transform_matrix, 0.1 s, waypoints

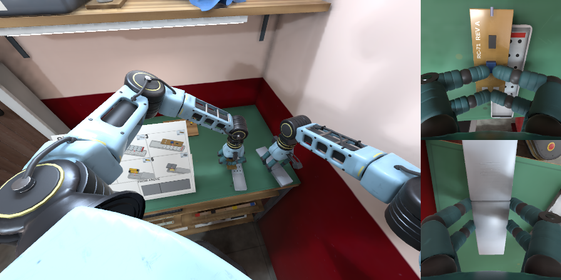R 545 -10 62, 0 0 -100, -79 61 0, 42, tips 18 -29 131, 19 29 131, -19 29 131, -19 -29 131. L 481 153 26, 0 0 -100, 57 -82 0, 2, tips 19 9 109, 19 -9 108, -19 -6 108, -19 6 108. Base. Head 31 50. Camera 120 41 630, 54 33 -77, 52 -85 0
right matrix: -0.613 -0.790 0.001 0.545 -0.790 0.613 -0.003 -0.010 0.002 -0.003 -1.000 0.062; gripper: 0.042; thumb: 0.018 -0.029 0.131; index: 0.019 0.029 0.131; middle: -0.019 0.029 0.131; ring: -0.019 -0.029 0.131
left matrix: 0.819 0.573 0.001 0.481 0.573 -0.819 -0.001 0.153 0.001 0.001 -1.000 0.026; gripper: 0.002; thumb: 0.019 0.009 0.109; index: 0.019 -0.009 0.108; middle: -0.019 -0.006 0.108; ring: -0.019 0.006 0.108
base: 0.000 0.000 0.000
head: 0.548 0.881

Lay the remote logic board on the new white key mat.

right matrix: -0.621 -0.783 -0.002 0.544 -0.783 0.621 -0.004 -0.011 0.004 -0.001 -1.000 0.062; gripper: 0.028; thumb: 0.018 -0.002 0.122; index: 0.018 -0.014 0.110; middle: -0.020 -0.015 0.106; ring: -0.020 0.015 0.106
left matrix: 0.819 0.573 0.003 0.482 0.573 -0.819 -0.001 0.149 0.002 0.003 -1.000 0.025; gripper: 0.000; thumb: 0.019 0.007 0.107; index: 0.019 -0.006 0.106; middle: -0.019 -0.004 0.106; ring: -0.019 0.003 0.106
